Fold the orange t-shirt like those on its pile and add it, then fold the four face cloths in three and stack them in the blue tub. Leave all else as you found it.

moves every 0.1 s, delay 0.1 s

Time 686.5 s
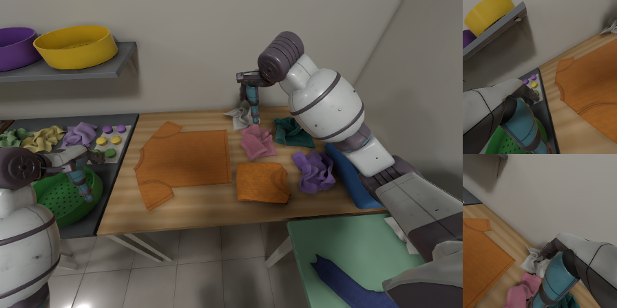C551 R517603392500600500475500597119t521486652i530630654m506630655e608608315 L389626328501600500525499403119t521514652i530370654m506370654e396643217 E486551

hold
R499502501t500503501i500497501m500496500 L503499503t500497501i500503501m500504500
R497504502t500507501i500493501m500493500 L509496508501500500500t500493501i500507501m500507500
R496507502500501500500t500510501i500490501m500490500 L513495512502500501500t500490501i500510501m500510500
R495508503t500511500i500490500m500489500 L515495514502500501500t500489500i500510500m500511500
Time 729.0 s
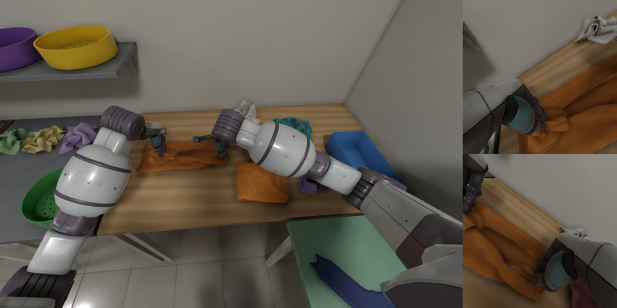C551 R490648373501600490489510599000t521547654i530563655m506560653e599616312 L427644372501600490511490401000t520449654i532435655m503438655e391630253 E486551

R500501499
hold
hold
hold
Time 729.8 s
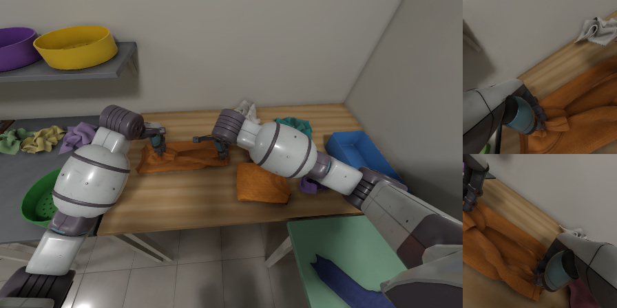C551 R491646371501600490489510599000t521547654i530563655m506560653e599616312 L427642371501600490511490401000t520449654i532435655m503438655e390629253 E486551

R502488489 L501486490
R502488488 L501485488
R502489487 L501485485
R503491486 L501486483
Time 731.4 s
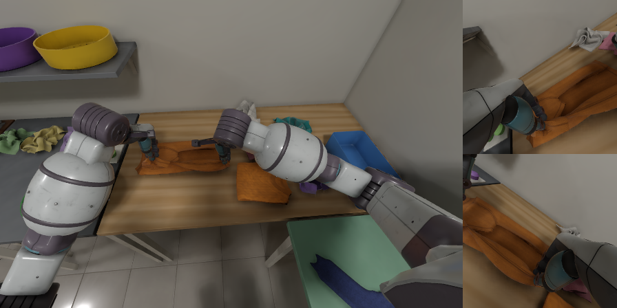C551 R493638359501599490489510599000t521547654i530563655m506560653e602615311 L428629354501600490511490401000t520449654i532435655m503438655e385629246 E486551

hold
R500499500
R500497500 L500498500
R501495501 L500495500
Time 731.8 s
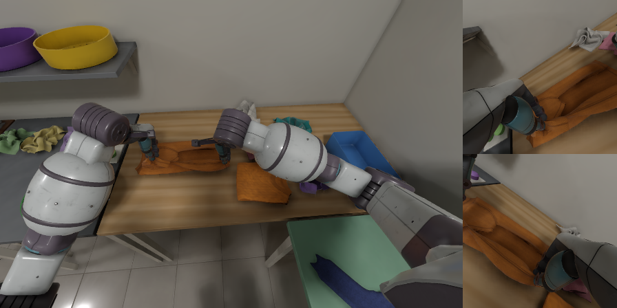C551 R493637359501599490489510599000t521547654i530563655m506560653e602615311 L428629354501600490511490401000t520449654i532435655m503438655e385629246 E486551

R501493501 L499494500
R501493502 L499494500
R501494503 L499495500
R501495503 L499495500
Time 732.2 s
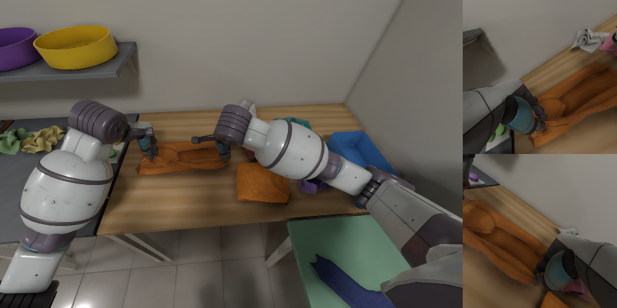C551 R493634360501599490489510599000t521547654i530563655m506560653e602614312 L428627354501600490511490401000t520449654i532435655m503438655e385628247 E486551

R501496504
R501497505 L500499501
R500502507 L500504505
R499507508 L499508510
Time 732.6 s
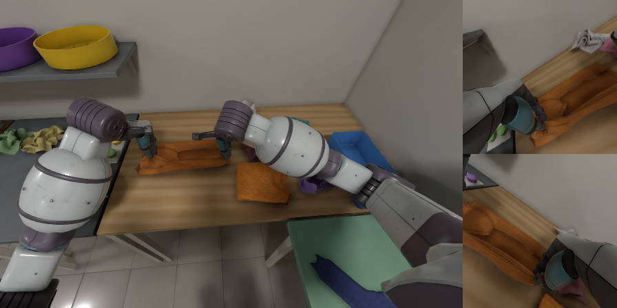C551 R494634362501599490489510599000t521547654i530563655m506560653e602614313 L428626355501600490511490401000t520449654i532435655m503438655e385628248 E486551

R499511510 L498513515
R499512511 L498516518
R498512512 L499517519
R498511511 L499516518
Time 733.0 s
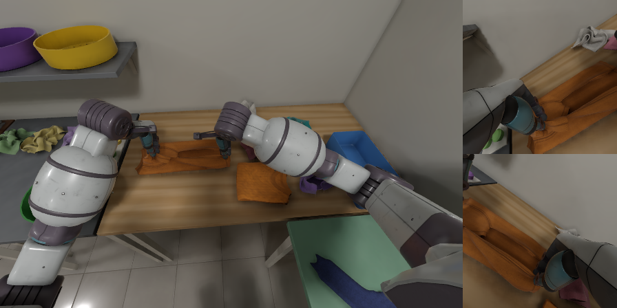C551 R493638366501599489489511599000t521547654i530563655m506560653e601615312 L427633362501599490511490401000t520449654i532435655m503438655e387628250 E486551

R499510510 L498515517
R498510509 L499515516
R498509508 L500513513
R499508506 L500512510
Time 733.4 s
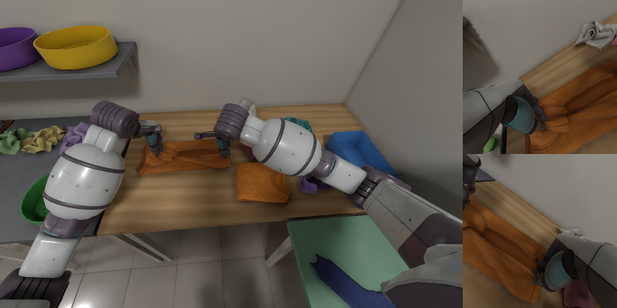C551 R492643370501599489489511599000t521547654i530563655m506560653e600616312 L427639368501599490511490401000t520449654i532435655m503438655e389629252 E486551

R499506505 L500510508
R499506504e501498501 L500509506e500499501
R499505503 L500508505
R500504503 L499507504
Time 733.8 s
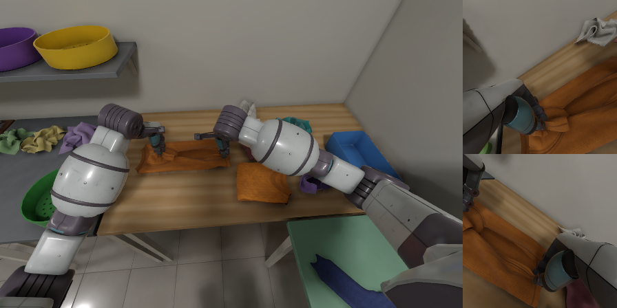C551 R492645372501599490489510599000t521547654i530563655m506560653e600615313 L426643372501600490511490401000t520449654i532435655m503438655e390629253 E486551

R499504502 L500507503
R500503502 L500505502
L501503501
R500500500
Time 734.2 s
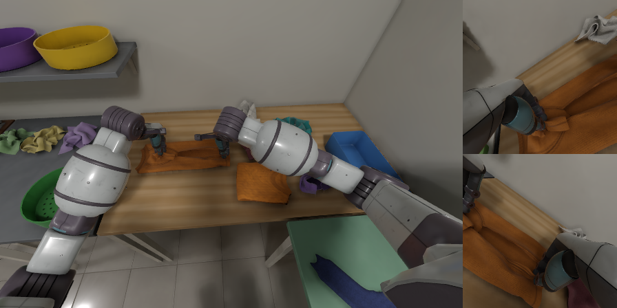C551 R492647373501599490489510599000t521547654i530563655m506560653e600616312 L427645372501600490511490401000t520449654i532435655m503438655e390629253 E486551

L500500500
hold
Rt505537483 Lt506462482i497525488
Rt503526489i499484493m501499498 Lt504475489i497514493m503504496
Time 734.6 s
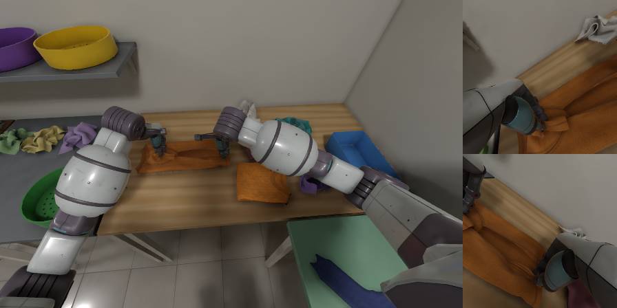C551 R491646373501599490489510599000t521547654i530563655m506560653e600616312 L427645372501600490511490401000t520449654i531435655m503438655e390629253 E486551

Rt501505496i500503498m500512500 Lt503502497i499491500m501488499
Rt500489499i500516499m500514500 Lt502522500i500479499m502479500
Rt500485500i499514499m500520502 Lt503526500i500478499m502483499
Rt501484502i499516500 Lt501522501i500483499m501484500
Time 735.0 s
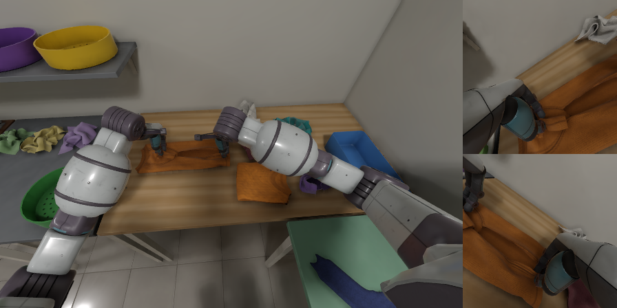C551 R491646373501599490489510599014t521540652i530575654m506574653e600616312 L427645372501600490511490401026t521465653i530418655m505420654e390629253 E486551

Rt500493501i500507500m500507501 Lt500508500i500494500
Rt500499500i500502500 Lm500496500
Lt500499500
Li500501500
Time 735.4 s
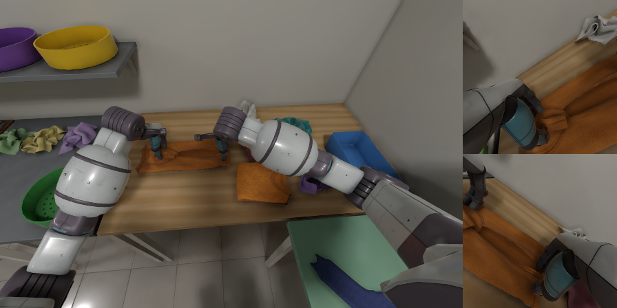C551 R491646373501599490489510599027t521534653i530582654m506582655e600616312 L427645372501600490511490401041t521473653i530411654m506412654e390629253 E486551

hold
hold
hold
hold
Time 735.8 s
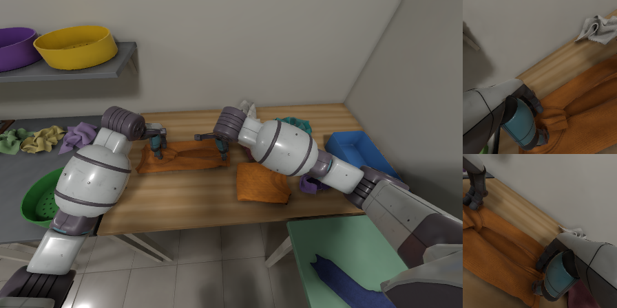C551 R491646373501599490489510599027t521534653i530581654m506582655e600616312 L427645372501600490511490401040t522472653i530412654m506412654e390629253 E486551

hold
L500500499502500500500
L500500497503500500500
L500500496504500501500
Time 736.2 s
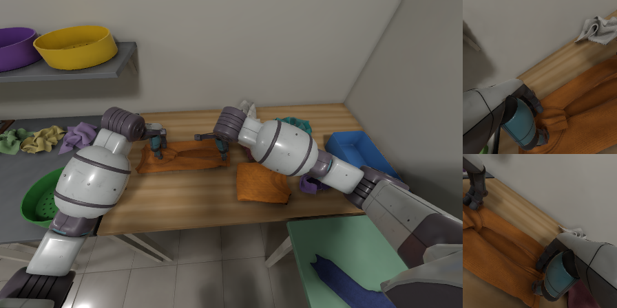C551 R491646373501599490489510599027t521534653i530581654m506582655e600616312 L427645372501600492511492401040t522472653i530412654m506412654e390630251 E486551

L500499497505500501500
R500500501 L500500497506501500500
L500501497506500500500
R500499501 L500500497506500501500
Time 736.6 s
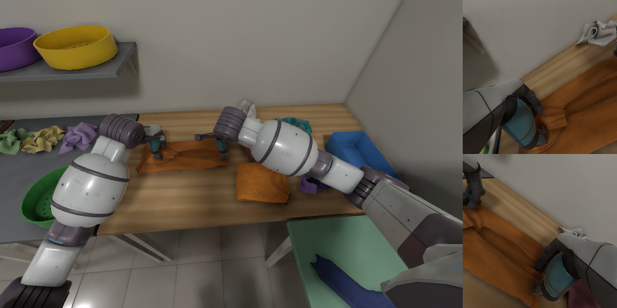C551 R491646373501599490489510599027t521534653i530581654m506582655e600616312 L426645371500600501511501401040t522472653i530412654m506412654e389632246 E486551

L500500497506500501500
L499500497507500501500
R500499501 L500501497508500501500
R500498501 L500501498509500501500
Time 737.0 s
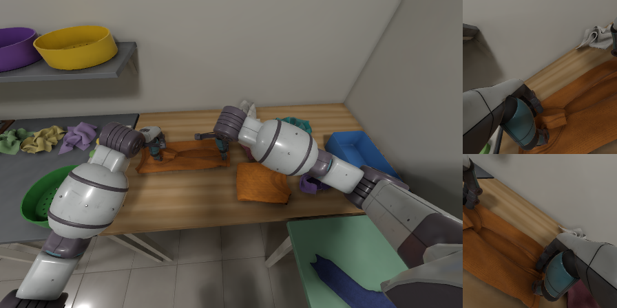C551 R491646374501599490489510599027t521534653i530581654m506582655e600615313 L426645370498599511511511401040t522472653i530412654m506412654e389634240 E486551

R499498501 L500501498509500501500
R499498501501499500500 L500501498509500501500
R500497502501498500500 L500501499508500501500
R500495502501496500500 L500500502
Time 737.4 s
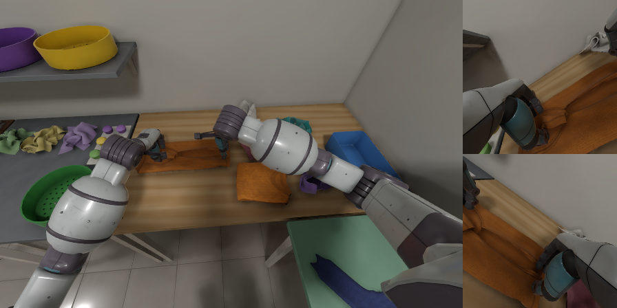C551 R491645374501600491488510599027t521534653i530581654m506582655e600615313 L426645370497597523511523403040t522472653i530412654m506412654e389636233 E486551

R500492502501493501500 L500501506
R500490503501492501500 L499501511
R501488504502492501500 L499501514
R500487504502491501500 L499500516
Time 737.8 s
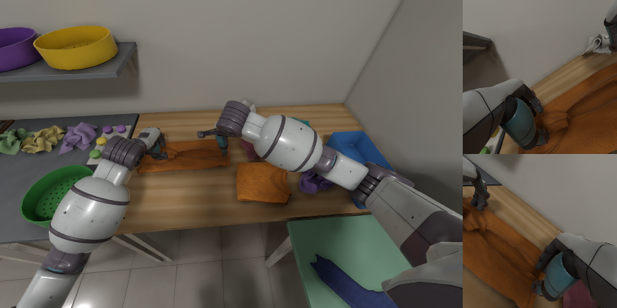C551 R491641376501600493477507597027t521534653i530581654m506582655e602612314 L426645374497597524511524404040t522472653i530412654m506412654e390636235 E486551

R500487505502490500500 L498500517
R501488506502489501500 L498500518501500500500
R501492507501487501500 L498501517
R501495509501484501500 L497500518
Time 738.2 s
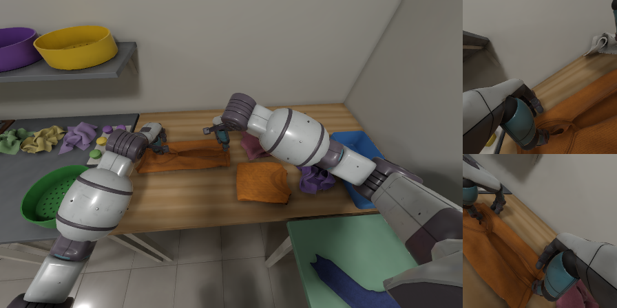C551 R491636378502600496461505592026t521534653i530581654m506582655e606609315 L425645382497597524511525404040t522472653i530412654m506412654e392635241 E486551

R501495511501482502500 L497499519
R501496512501482502500 L497500519
R501496513502482502500e511486504 L497500518
R501497513502482502500 L498500514
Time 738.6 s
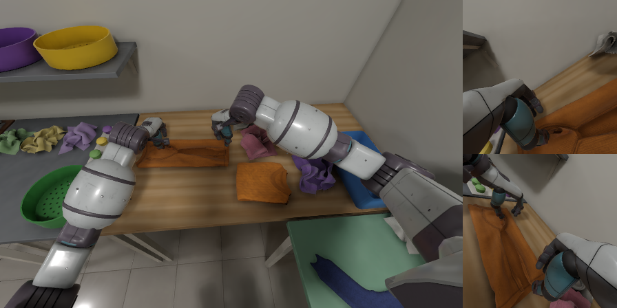C551 R492634383501600499438502579026t521534653i530581654m506582655e610603317 L424645389497597524511525404040t522472653i530412654m506412654e393634248 E486551

R501498511501483502500 L500499511
R501500509500485501500 L501500506499502500500
R501501508500487501500 L502499503498503500500
R501501508500488501500 L502496501498504500500
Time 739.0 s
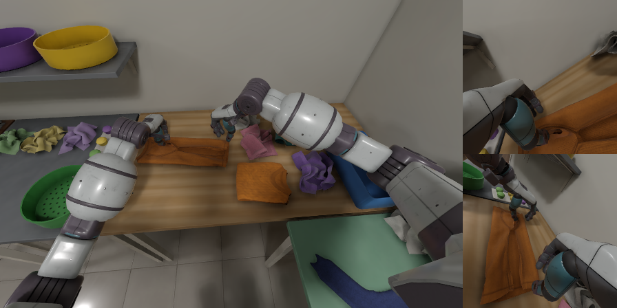C551 R492634387500600500422500563026t521534653i530581654m506582655e612600318 L424645393498597523509523403040t522472653i530412654m506412654e394632251 E486551

R501501507500489500500 L503495501498504500500
R501501506500490500500 L503493501498504500500e492492507
R500502505500491501500 L503493501497504500500
R500502505500492501500 L503492501497504499500
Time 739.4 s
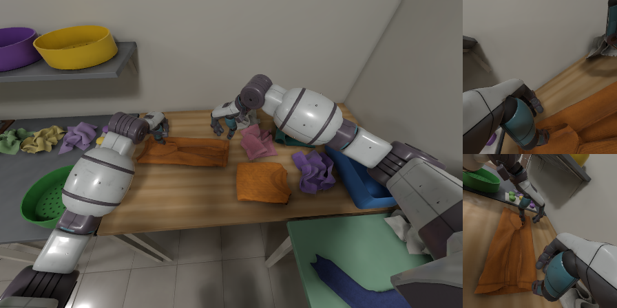C551 R492634390500600500413500550026t521534653i530581654m506582655e611598320 L425642393498598520503520402040t522472653i530412654m506412654e391629254 E486551

R500501505500492500500 L504492500498503499500
R501502504500492500500 L503493500498503500500
R501502503500493500500 L503493500498503500500
R501502503500494500500 L502493501
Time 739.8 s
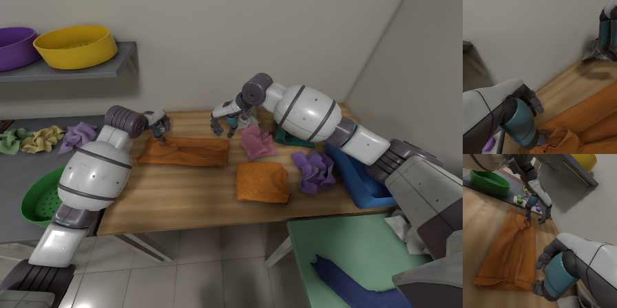C551 R492635391500600500408500540026t521534653i530581654m506582655e610597321 L427639393500599517498517401040t522472653i530412654m506412654e390627256 E486551

R500502503500495500500 L503494500499502500500
R500503502500495500500 L503494500499502500500
R500502502500495500500 L502494500498502500500
L502496500
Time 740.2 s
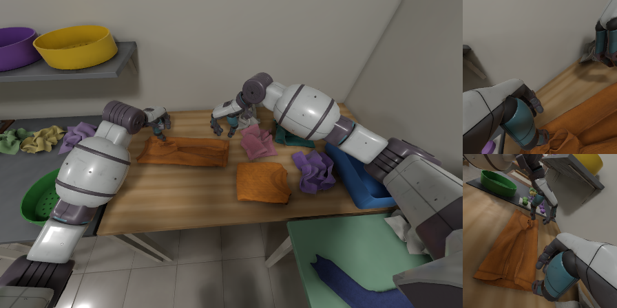C551 R492636392500600500405500532026t521534653i530581654m506582655e609597322 L428637393500599515496515401040t522472653i530412654m506412654e389626258 E486551

hold
hold
hold
L499500495501500500500
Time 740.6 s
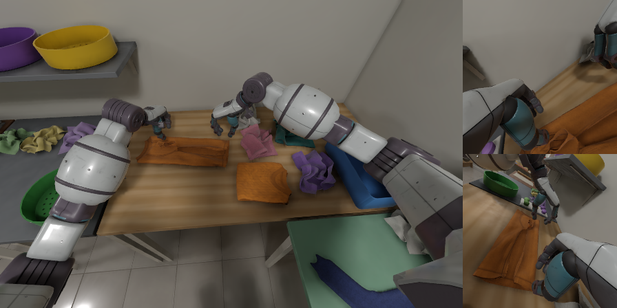C551 R492636393500600500405500532026t521534653i530581654m506582655e609597322 L428636393500599515495515401040t522472653i530412654m506412654e389625259 E486551

L499500491502501500500
L499501488503501500500
L500500487503500499500
L500502486503500499500
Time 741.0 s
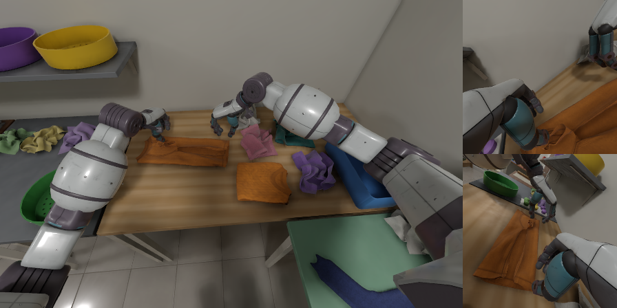C551 R492636393500600500405500532026t521534653i530581654m506582655e609597322 L428636388501598518495518402040t522472653i530412654m506412654e387627253 E486551

L499503487503500500500
L499504489504501500500
L500506491504501500500
L501512493503500500500
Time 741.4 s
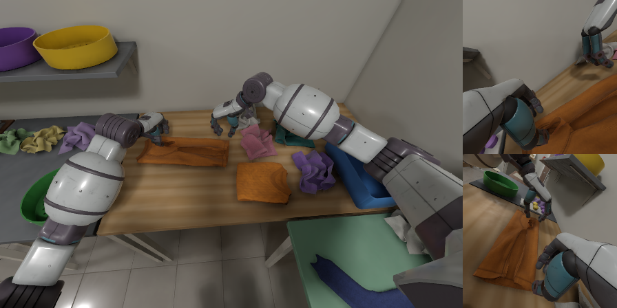C551 R492636393500600500405500532026t521534653i530581654m506582655e609597322 L428638384501597524494524403040t522472653i530412654m506412654e386630246 E486551

L501517497
L501514504
L501507511
L502502520
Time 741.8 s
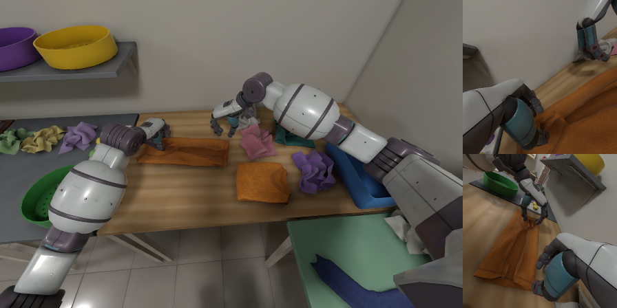C551 R492636393500600500405500532026t521534653i530581654m506582655e609597322 L428643385501597525495525403040t522472653i530412654m506412654e388631245 E486551

L502501525
L501500525
L501499522
L501499518
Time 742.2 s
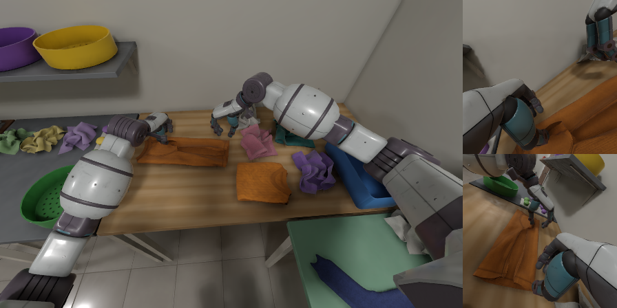C551 R492636392500600500405500532026t521534653i530581654m506582655e609597322 L429643395501597524495524403040t522472653i530412654m506412654e391630253 E486551

L501499516
L501500513
L501500512
L500500510
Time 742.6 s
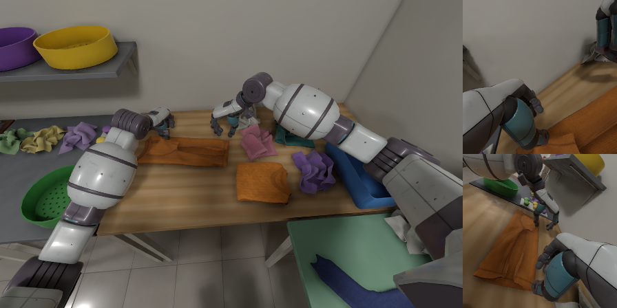C551 R492636393500600500405500532026t521534653i530581654m506582655e609597322 L429643401501597524495525403040t522472653i530412654m506412654e393628258 E486551

L500500508
L500500505
hold
hold
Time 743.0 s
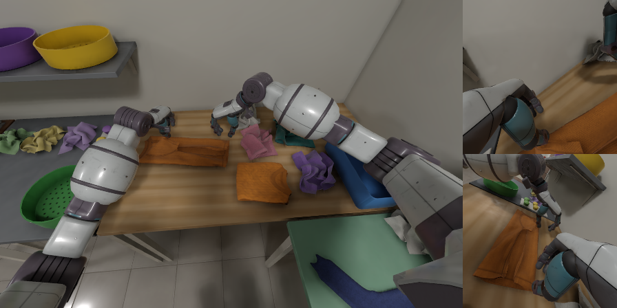C551 R492636393500600500405500532026t521534653i530581654m506582655e609597322 L429643403501597525495525403040t522472653i530412654m506412654e394628260 E486551

hold
R500501500500499500500 L500498500500502500500t500497500i500503500m500502500
R500501499 L500496500499503500500t500496500i500504500m500504500
R500501499500499500500 L500495500499503500500t500496500i500504500
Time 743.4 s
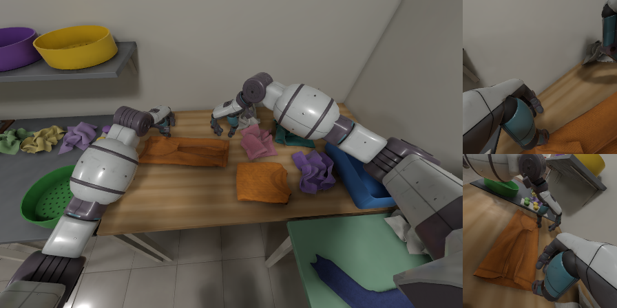C551 R492636392500600500405500531026t521534653i530581654m506582655e609597322 L429642403502597524492524403036t522470653i530414654m506414654e393627261 E486551

R501501499500499500500 L501495500499502500500t500496500i500504500m500504500
R501501499 L501495499499503500500i500502499m500500501
R501501499500499501500 L501494499499503500500t501487497i500508498m500503499
R500501499 L501494499499504500500t500499500i500501500m500501500
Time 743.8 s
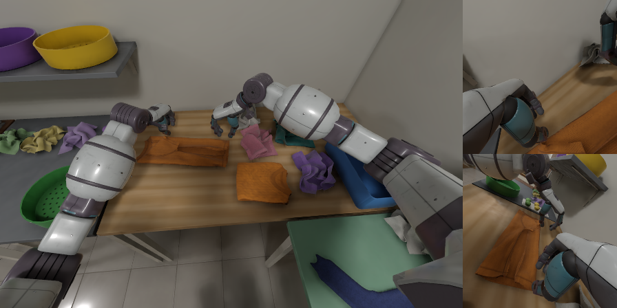C551 R493637392499600500405499530026t521534653i530581654m506582655e610597321 L430640403502597523488523403026t522464653i530419653m506417654e392625262 E486551

R500502499500498500500 L502493499498504500500t500495499i500503500m500503499
R500501498500498500500 L502493499498504500500t499506502i500496502m500499501
R500501498 L503494498498504500500i500498501m500500501
R501502498500499501500 L505494497498505500500
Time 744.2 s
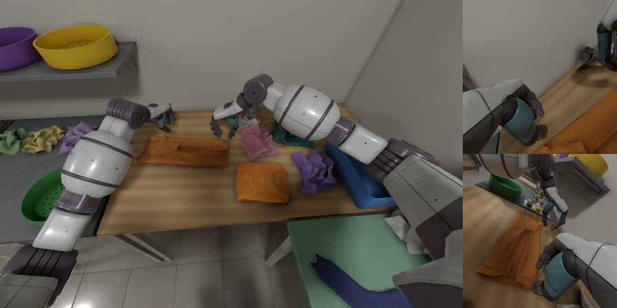C551 R493637391499600500404499528026t521534653i530581654m506582655e610597321 L431638402503598520482520404026t522464653i530419655m506418654e390623263 E486551

R501502499500498501500 L506492497498505500500
R501502499500498501500 L506493496498506501500
R500501499500498500500 L507494495498506501500
R500502499500498500500 L508496495498506500500
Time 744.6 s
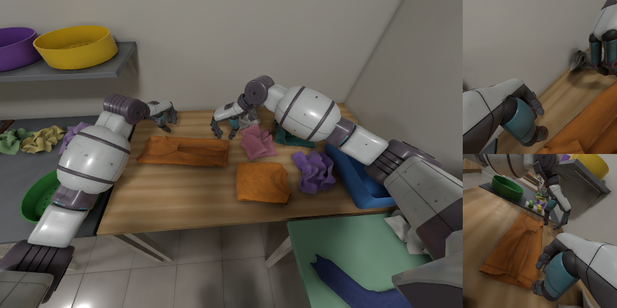C551 R493638391498600500403498525026t521534653i530581654m506582655e610598321 L434635400504598517474518405027t521466654i530419655m506418655e388621265 E486551

R500501499500497501500 L509496495498507500500
R500502499500497501500 L511497493497509501500
R500502500501498501500 L513498490497512501500
R500503499500498501500 L519500483497515501500
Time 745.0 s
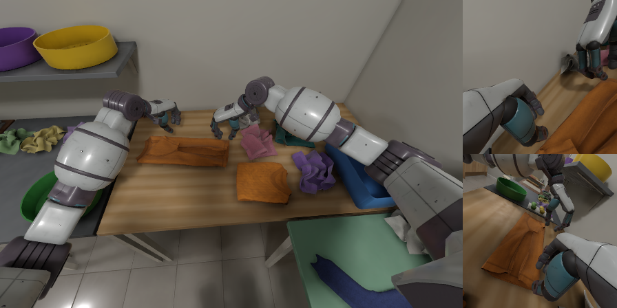C551 R493639390497600501402497521026t521534653i530581654m506582655e610598320 L438634397505599513462514409027t521466654i530419655m506418655e387618266 E486551

R500503499500497501500 L524501476496518502500e492493500
R500502499500497501500 L530500469496519503500
R500502500500497502500 L535499465496519503500
R500503499500497502500 L539501462496519502500
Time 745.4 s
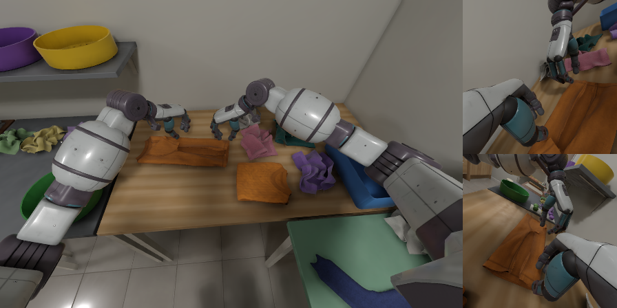C551 R493640390495600501402495517026t521534653i530581654m506582655e610599320 L451634385503600508438508422027t521466654i530419655m506418655e384617266 E486551

L539500463496519502500
R500502500501498501500 L537500467496519502500
R500503500501497501500 L535500473496519502500
R500503499500497501500 L530501480496517502500
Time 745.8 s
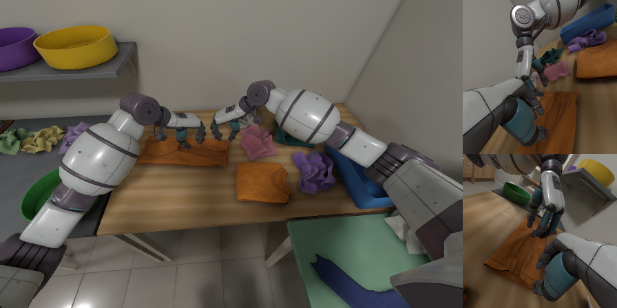C551 R493641390493600501401493513026t521534653i530581654m506582655e610600320 L466634370501600503419502441027t521466654i530419655m506418655e386617267 E486551

R500502500500498501500 L526501487496515502500
R501502500500498501500 L523502492497512502500
R501503500e502498500 L521503494498510502500
R500502500500499501500 L519505495499509502500
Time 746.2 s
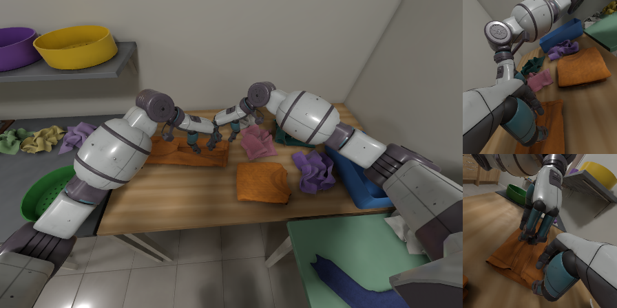C551 R493642390492600501401492510026t521534653i530581654m506582655e610600319 L476635366498600499409498458027t521466654i530419655m506418655e390616273 E486551

R500501500500499501500 L517505496499508502500
R500502499500499501500 L515506496499508502500
R500502500500499501500 L515507497499507502500
L513507498499506501500
